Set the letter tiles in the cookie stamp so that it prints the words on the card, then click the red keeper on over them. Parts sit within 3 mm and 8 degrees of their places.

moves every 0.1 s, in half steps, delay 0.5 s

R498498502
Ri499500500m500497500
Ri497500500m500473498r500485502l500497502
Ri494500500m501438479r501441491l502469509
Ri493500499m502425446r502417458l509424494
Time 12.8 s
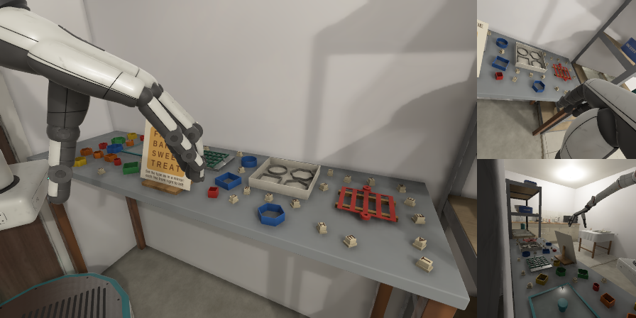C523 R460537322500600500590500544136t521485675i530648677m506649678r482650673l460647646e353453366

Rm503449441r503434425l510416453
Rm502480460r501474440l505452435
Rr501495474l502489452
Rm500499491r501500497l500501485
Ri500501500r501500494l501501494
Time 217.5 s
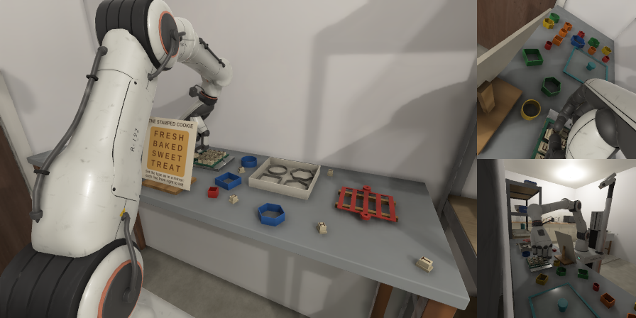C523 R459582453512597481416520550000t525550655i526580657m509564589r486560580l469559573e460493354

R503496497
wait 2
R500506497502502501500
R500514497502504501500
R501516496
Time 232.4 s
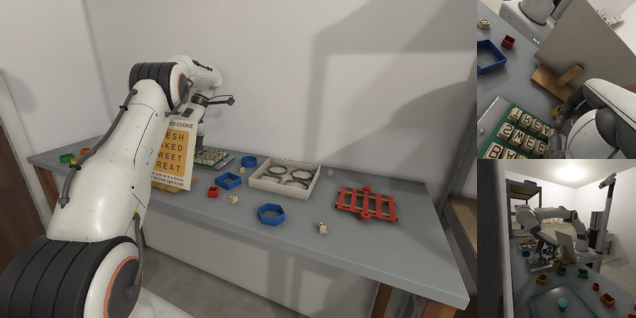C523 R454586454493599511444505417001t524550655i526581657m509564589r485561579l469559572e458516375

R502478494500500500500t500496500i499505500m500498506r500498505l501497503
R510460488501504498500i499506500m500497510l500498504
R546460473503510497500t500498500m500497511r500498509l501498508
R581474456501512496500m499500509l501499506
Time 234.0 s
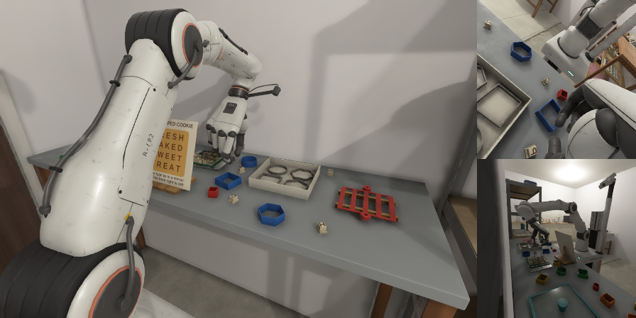C523 R499578425498599513464512408008t524546655i525588657m509562605r486558594l470556584e470494352

R572498417494440495500
R568498416494438495500
R560498417495434493500
R552498416495432493500
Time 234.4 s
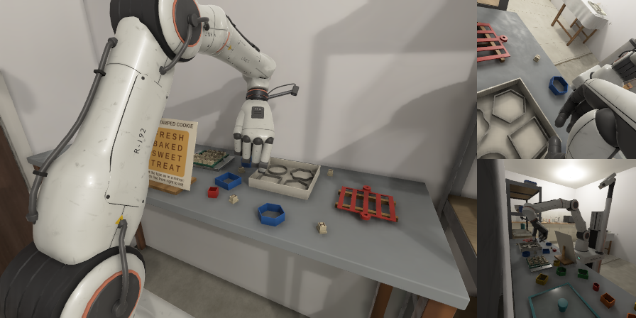C523 R518578407496599511502511401008t524546655i525588657m509562605r486558594l470556584e470487341

R544498417495432493500
R537500419496430492500
R527500421498428493500
R515502426498430493500
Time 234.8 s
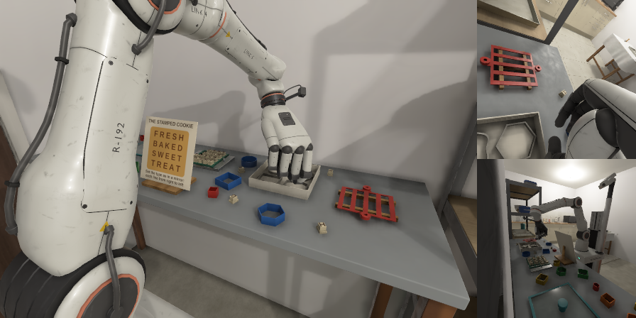C523 R534578389494600506546508412008t524546655i525588657m509562605r486558594l470556584e465479325

R503504437499438492500
R496504449499448492500
R494508461500462494500
R496510471500476497500
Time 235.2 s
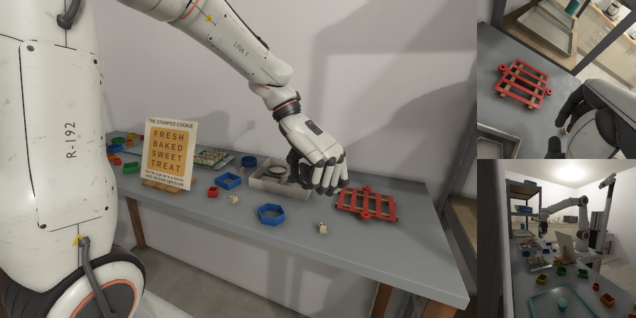C523 R543578371495600502584505447008t524546655i525588657m509562605r486558594l470556584e453474306

R497506485500490497500
hold
hold
hold
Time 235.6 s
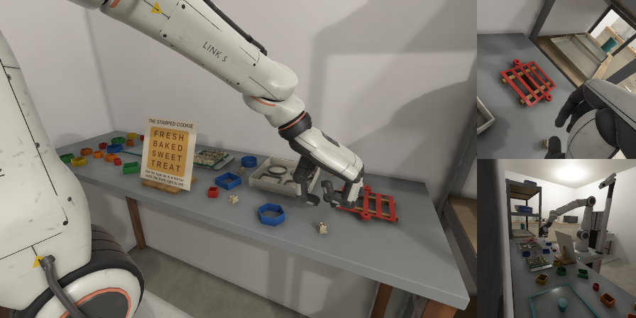C523 R544579358499600500599501488008t524546655i525588657m509562605r486558594l470556584e440475293

hold
hold
R500500500
hold
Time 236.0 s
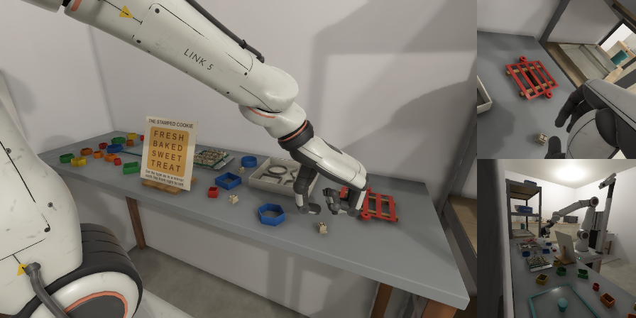C523 R544581356500600500600500495008t524546655i525588657m509562605r486557594l470556584e438475291

hold
R500516503
R500530506500502500500
R500536506
R500530503t500502500i500497500
R500524500t500502499i500497499r500500499
R500516500t500502500r500499500
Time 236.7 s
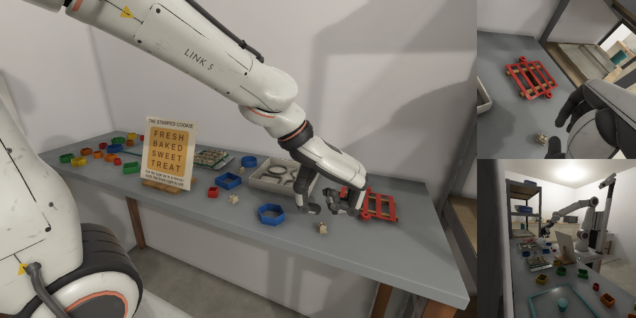C523 R544581356501600500600499495008t524546655i525588657m509562605r486557594l470556584e439475292

R498510499t500504500i500494500
Ri500495500r500500501
R500500500t500504500i501495500
Rt500503500i501494500
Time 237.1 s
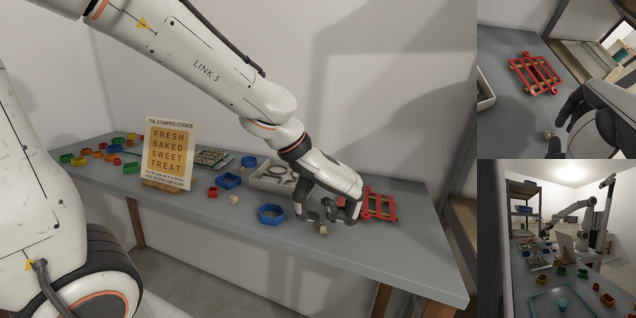C523 R544588357500600500600500494006t524547655i525587657m509562605r486558594l470556584e442475295

Rt500503500
Rt500501499i500498498r500500499
Rm500500499
Rt500501499i500499499m500500499
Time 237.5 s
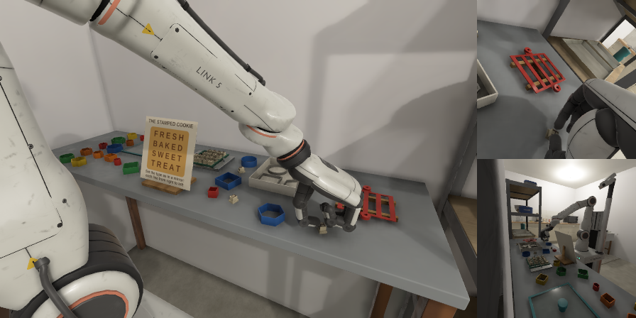C523 R544590357501600500600499494000t524551655i525582657m509561605r486557594l470556584e443475295

Rt500500501i500500501m500499500r500500501
Rt500499500i500502501m500500501
Rt500498500
Rt500497500i499503500
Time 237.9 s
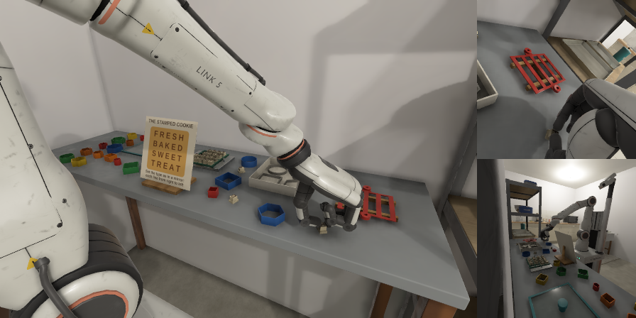C523 R544590357501600500600499494000t524551655i526580657m509561605r486557594l470556584e443475295

Rt500495500i499506500
Rt500498499i499505499
hold
Ri500500499
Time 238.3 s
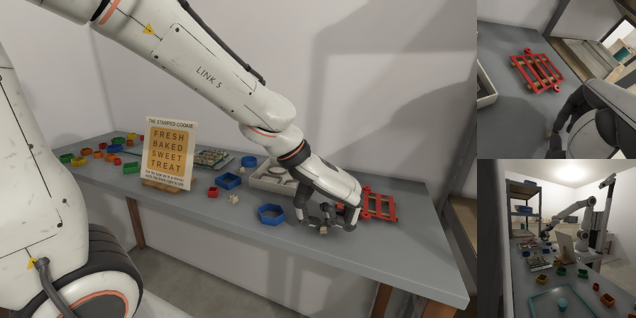C523 R544590357501600500600499494000t524550655i526582658m509561605r486557594l470556584e443475295

Rt500505500i500496500
Rt501506500i501495500
Ri501495500
Rt500503500i500494499
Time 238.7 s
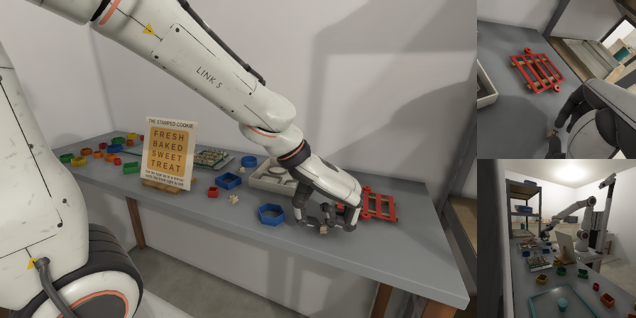C523 R544590357501600500600499494006t524547654i525587657m509562605r486557594l470556584e443475295

Rt500502500i500495500
Rt500499499i500498499r500500499
Rt501503497i501496497m500501497r500501497l500500498
Rt501506496i501494495m500500495r500500496l501500496
Ri501494497r500500496l501501496
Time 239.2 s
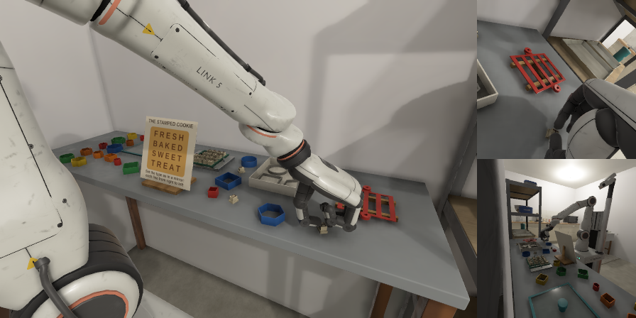C523 R544590357501600500600499494000t524552654i526582657m509561605r486557594l470556584e443475295

Rt501508497i501493497m500500495r500500496l501501496
Rm500500496r500500496l501501497
Rm500500496r500501496l500501497
Rm500500496r500501496l500501497
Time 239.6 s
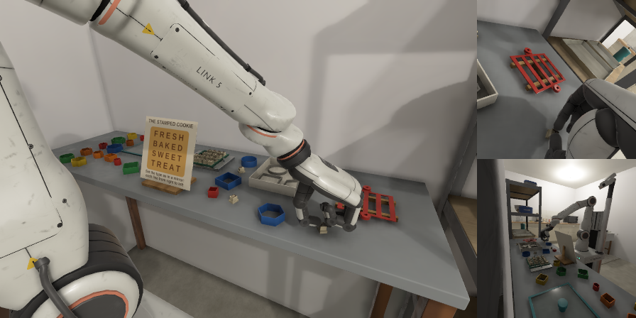C523 R544590357501600500600499494000t524551654i526581657m509562603r486557592l470556583e443475295

R501496498
R500478500m500500496r499501496l500501497
R496456505500498500500
R484446523499482502500m500501497r500501497l500501497
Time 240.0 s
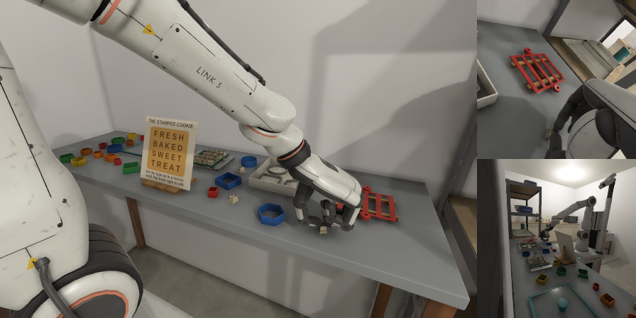C523 R544590357501600500600499494000t524551654i526581657m509562597r486557587l470557578e443475295

R469446547497464503500
R456458568496452505500m500502498r500502498
R447470581496446505500
R441480589496444505500
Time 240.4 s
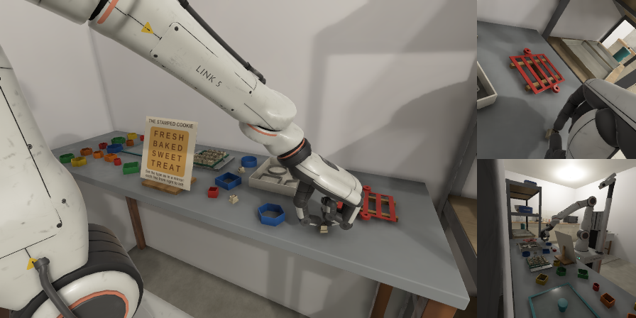C523 R544587357501600500600499494000t524551655i526581657m509562592r486558582l469559574e441475293

R440484590499444504500
R437488593499444504500
R437490593499446504500
R436492595497448503500
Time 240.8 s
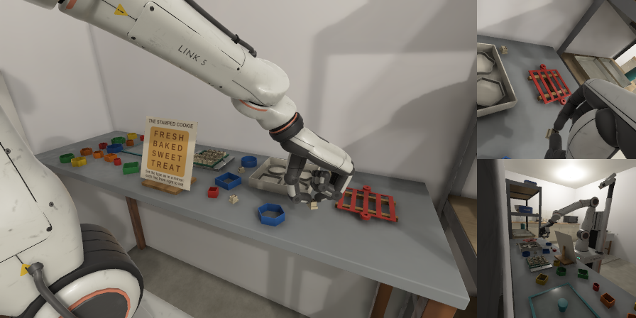C523 R536577368499600497598501522000t524551655i526581657m509564589r486560580l469559572e438476289

R437494593497448503500
R436496595499448504500
R437498593500448503500
R436498592499448502500
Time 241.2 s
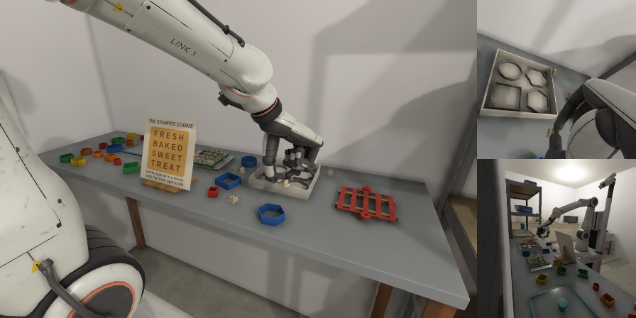C523 R523574387500600493581504559000t524551655i526581657m509564589r486560579l469559572e442475291

R437498591499450502500
R436500592499448502500
R435502589499448502500
R435502589500448500500
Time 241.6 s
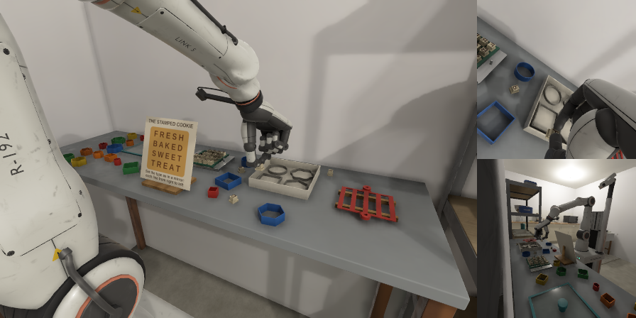C523 R510572408503599489552508585000t524551655i526581657m509564589r486560579l469559572e448474299

R437504591500446500500
R437506591500444500500
R438508586500444500500
R438508583501442498500
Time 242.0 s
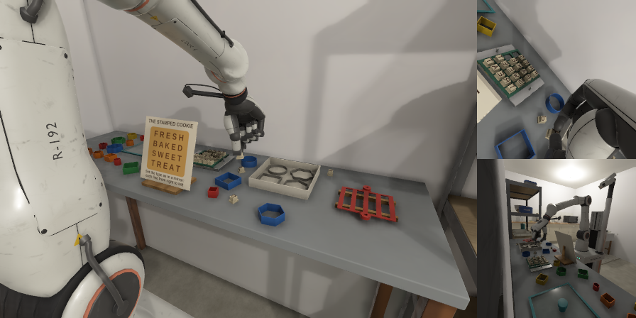C523 R496572428508599487516511598000t524551655i526581657m509564589r486560579l469559572e454475313

R442512582500440497500
R446514577500440497500
R451518568501440498500
R461520553501446498500
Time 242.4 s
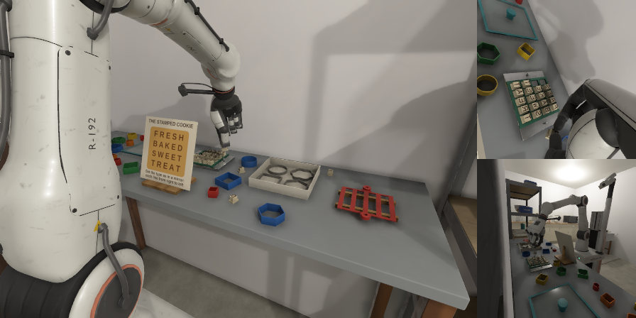C523 R483573447515598490476514596000t524551655i526581657m509564589r486560579l469559572e457480330

R469524540501456498500
R480524527503468500500
R487522518503480500500
R496512507
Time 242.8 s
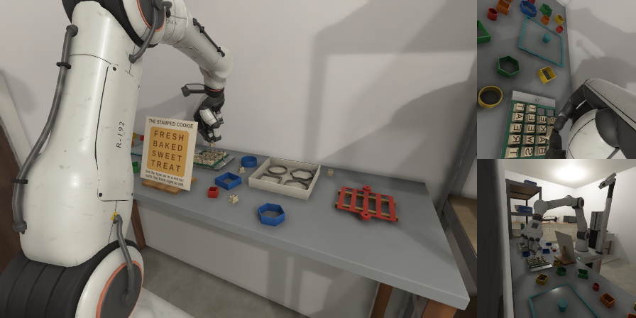C523 R471575465522598496437517576000t524551655i526581657m509564589r486560579l469559572e459489349

R499504502
hold
hold
hold
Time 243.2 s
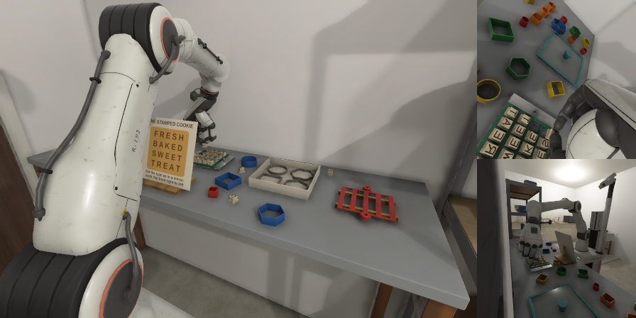C523 R465580474524597504418518554000t524551655i526581657m509564589r486560579l469559572e460496358

hold
R501496496
hold
hold
hold
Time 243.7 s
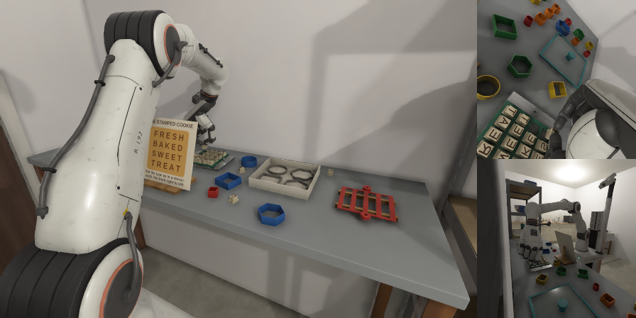C523 R464581475524597505417518553000t524551655i526581657m509564589r486560579l469559572e460497358

R500506497500498500500
R501512496
R501514496
R501510498
R500506497
R500504497
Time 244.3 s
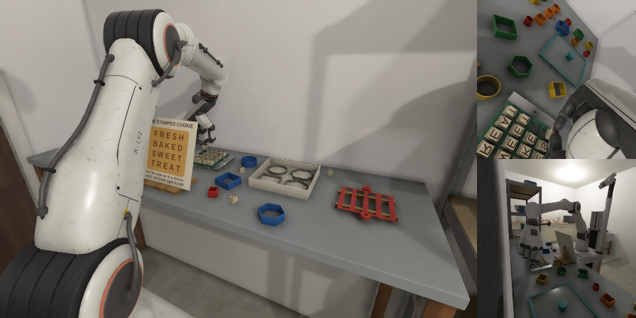C523 R464582475524597505417518552000t524551655i526581657m509564589r486560579l469559572e460497358

R497500497
R494500495
R495500496
R500500497500500503500
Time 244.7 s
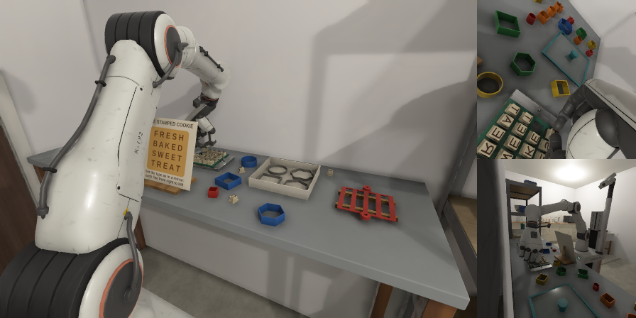C523 R464585474524597505416518552000t524551655i526581657m509564589r486560579l469559572e460497359

R504502498498500512500
R507502501497500519500
R506500500498500514500
hold
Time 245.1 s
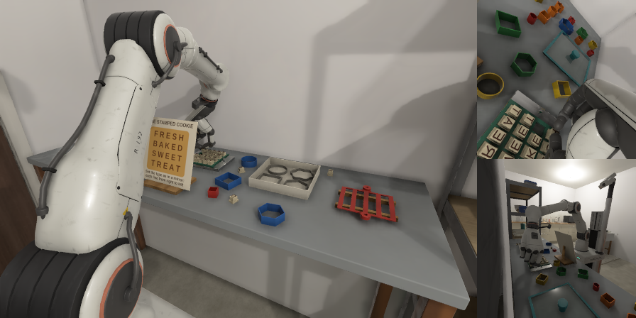C523 R464585474524597505416518552000t524551655i526581657m509564589r486560579l469559572e460497358

hold
hold
R501498498500502500500t500506497i501495497
Rt500502499i500498499
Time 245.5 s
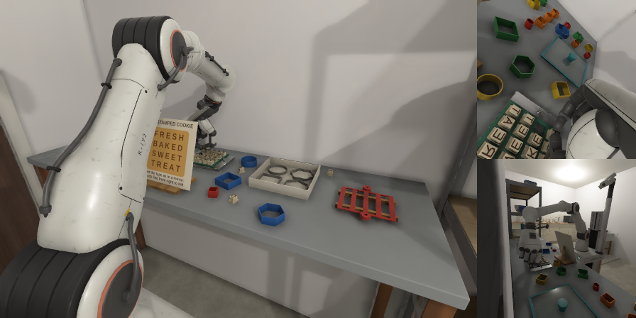C523 R464586474514599504415511552000t524551655i526581657m509564589r486560579l469559572e463499360

R500498497500504500500t500499500i500501500
R500494497
R503474497500500500500t500498500i500502500
R508456491500498500500t500495500i499505500m500499505r500498503l500499502
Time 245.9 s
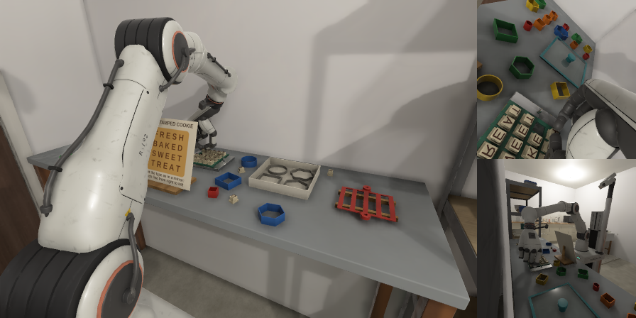C523 R464586474514599503415510552000t524551655i526581657m509564589r486560579l469559572e463499360

R527458462500504503500i499506500m500498510r500497509l501497507
R549472429499510507500m500497511r500500507l500498505
R563484404498514509500m500500504r500499504l501498508
R559494395496514507500m500500503r500500503
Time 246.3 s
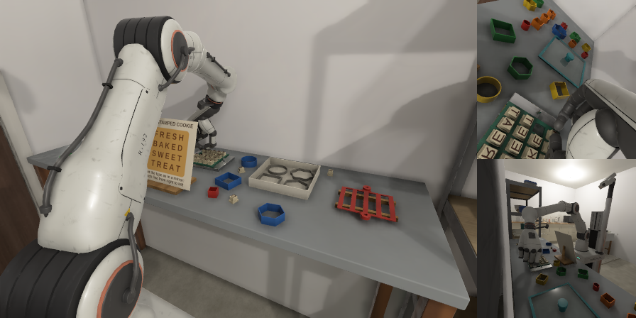C523 R464584474514599503416510553001t524550654i526582657m509564589r486560579l469559572e462499360

R556500390498514506500m500500503l501499505
R554500386498514506500m500499505r500500503
R551500383498514506500m499500503r500500503
R548500384496514505500m499501503r500500503l500500501
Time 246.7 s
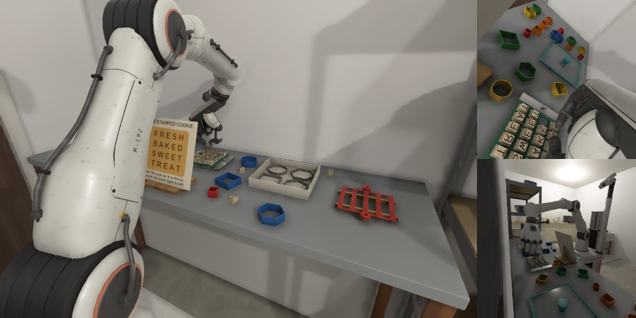C523 R473578461511599502419507558007t524546654i525588657m509561600r486558587l469556579e464490348

R544500383496514505500
R541502380496514505500m500501501r500499502
R534502382497512503500
R527502384497512503500
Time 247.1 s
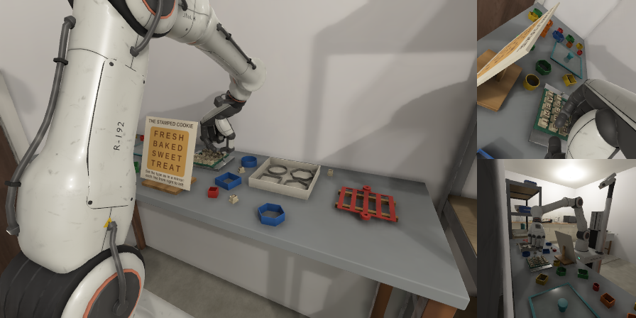C523 R484578437506600502425503567007t524546654i525588657m509561604r486558591l470555584e464481330

R518502398496512505500
R511504415496510505500
R506510437496506502500
R502512457497504500500
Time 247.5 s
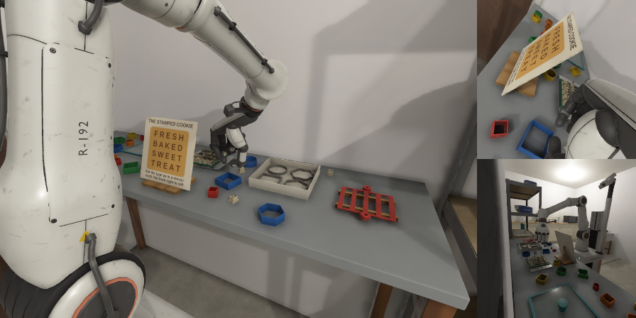C523 R492578412503600502433500574008t524546654i525589657m509562605r486557594l470555585e459476314

R500508479
hold
hold
hold
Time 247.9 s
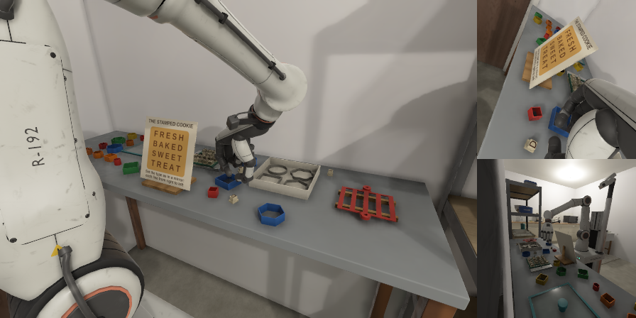C523 R495579394500600503439498579008t524546654i525589657m509562605r486557594l470555585e452474303

hold
hold
R500500500
hold
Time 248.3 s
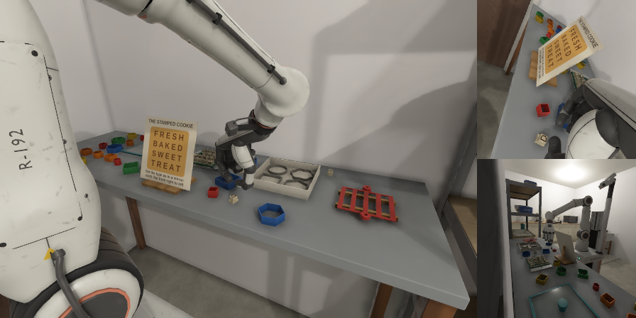C523 R495581391500600502439499579008t524546654i525589657m509562605r486557594l470555585e451474302

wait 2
R497514497
R495530496
R497534495
R500528497t500502500i500497499
R500522497t500502499r500500499l501500499
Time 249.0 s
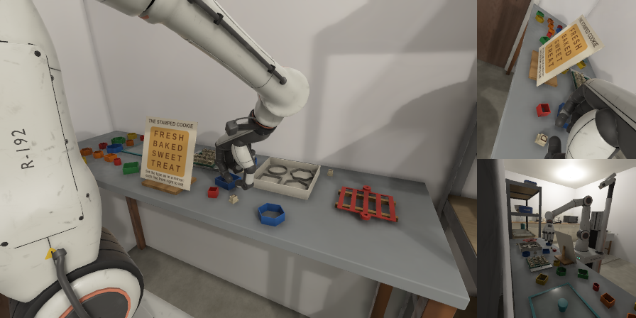C523 R495581391500600501439499579008t524546654i525589657m509562605r486557594l470555585e451474303

R498518499t500501500r499500500l501500500
R500510500t500503500i501495500
hold
Rt500503500i500495500
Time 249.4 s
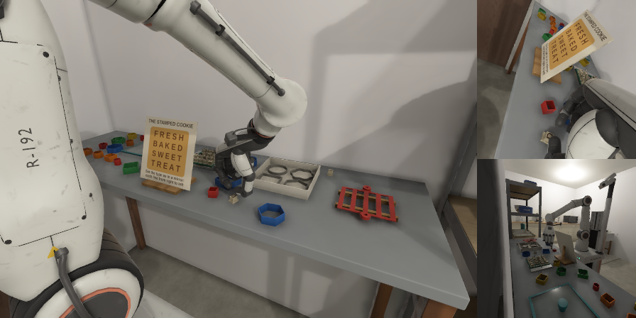C523 R494587391500600501439499579007t524546654i525588657m509562605r486557594l470555585e453474304

Rt500503500i500495500
Rt500503500i500495500
Rt500503500i501494499
R498496499t501501499i501497498r500501499
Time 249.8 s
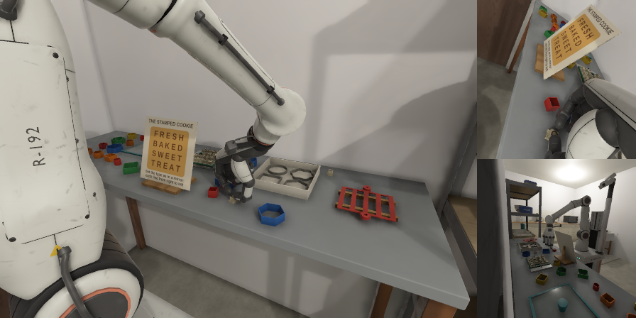C523 R494590391500600501439499579002t524549654i526583657m509562605r486557594l470555585e454474305

R500478500t501504497i501495496m500500497r500501497l500501497
R500452503t501507496i501493496m500500495r500500496l501500496
R503426518499498502500r500500496l501501496
R502416538497496500500t501509496m500500495r500500496l501501496
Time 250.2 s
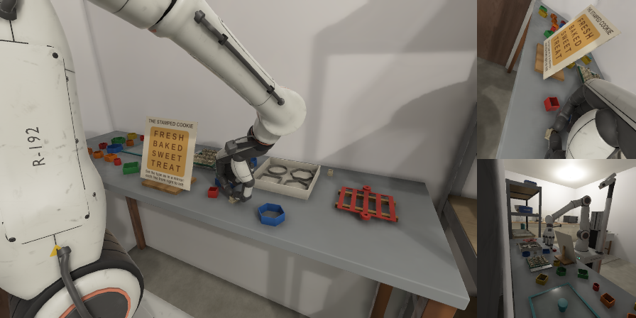C523 R494590391500600501439499579000t524551655i526580658m509562605r485557594l470555585e454474305

R496426573494492500500i501493496m500500496r500501496l501501496
R486446598494488500500m500500496r500501496l500501497
R476464613493486502500m500500496r500501496l500501497
R469476615493486499500m500500496r500501496l500501497
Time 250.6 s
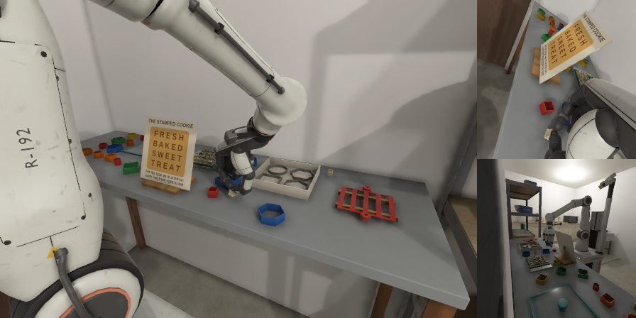C523 R494581392500600501439499579000t524550655i526579657m509562601r486557590l470556581e452474303

R462486617494486498500m500500496r500501496l500501497
R456492615496486499500m500501496l500501497
R451498611496486499500r499502498
R448502608496486499500
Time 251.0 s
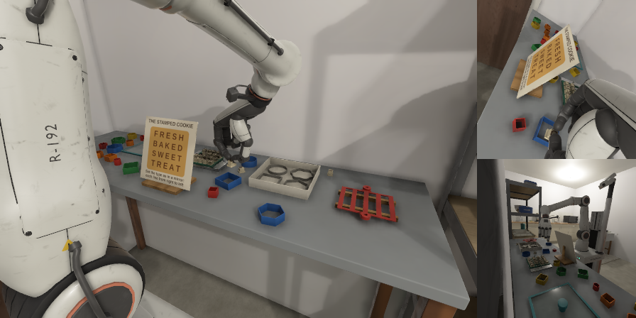C523 R492568411500600496433503574000t524550655i526579657m509562595r486558585l470558576e458476313

R444506607495486496500
R439510603495488496500m500501499r500502499
R435518597494486495500
R435528587494486495500
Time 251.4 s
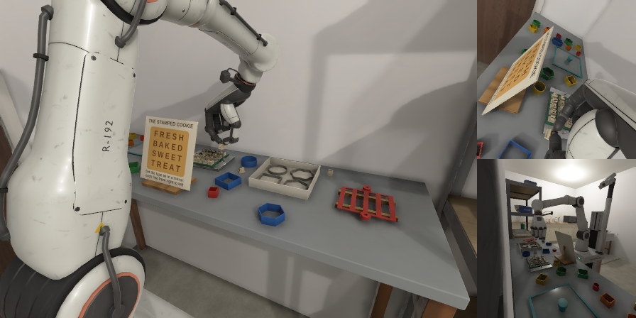C523 R483565436503599490425509566000t524550655i526579657m509563590r486559581l469559573e465482333

R445546559494488495500
R459558533497490495500
R477556515
R491540505
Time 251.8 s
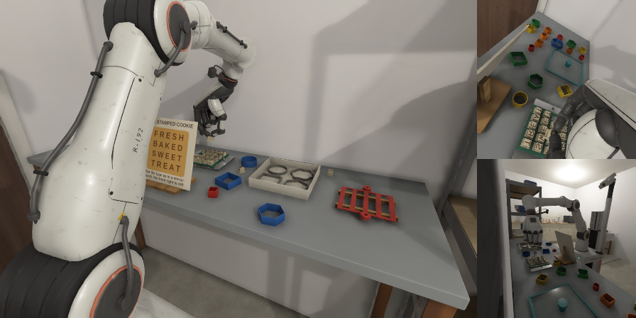C523 R470568459507598484419515557000t524550655i526579657m509564589r486561580l469559572e465496356

R499522502502500501500
hold
hold
hold
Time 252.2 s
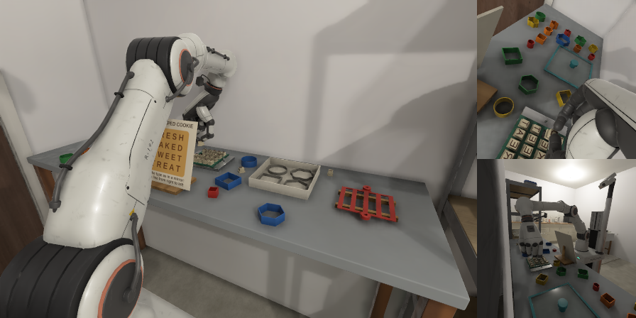C523 R461578468512597480416521550000t524550655i526579657m509564589r486561580l469559572e463506367

hold
hold
hold
R501496496
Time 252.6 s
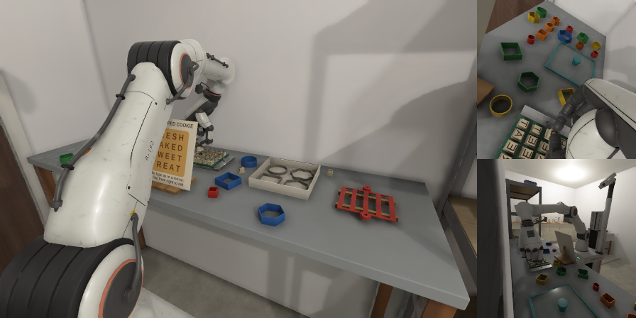C523 R461582468512597480416521550000t524550655i526579657m509564589r486561580l469559572e463507368

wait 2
R501498498
hold
R501502498500498500500
R500510497500496500500
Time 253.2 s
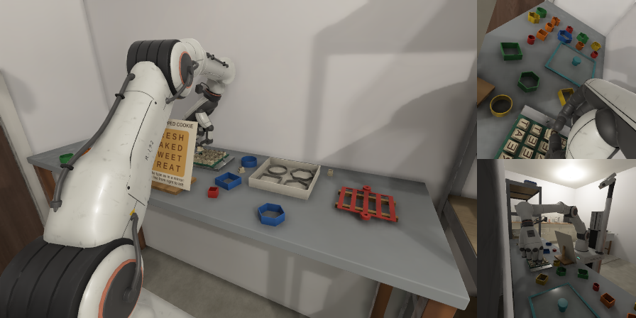C523 R461581468512597480416520550000t524550655i526579657m509564589r486561580l469559572e463506367

R500514497500496500500
R500512497
R501508498
R501506498
R500504500
R497500503
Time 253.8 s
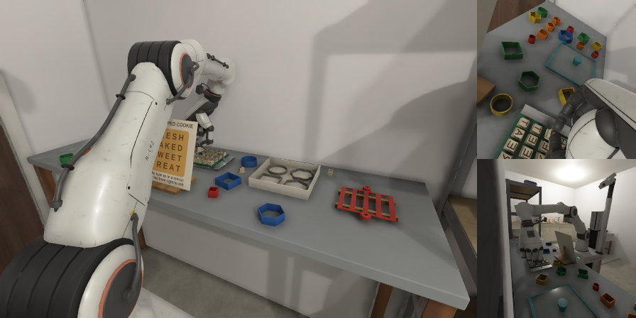C523 R461583468512597480415520549000t524550655i526579657m509564589r486561580l469559572e463507368

R497498503502500501500
R500500500
R501502496507500504500
R504502493515500507500
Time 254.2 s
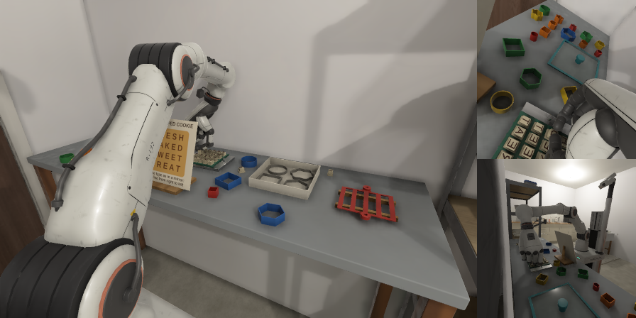C523 R461585468512597480415521548000t524550655i526579657m509564589r486561580l469559572e463508368

R502498491515500507500
R502498494
hold
R501498498502500501500
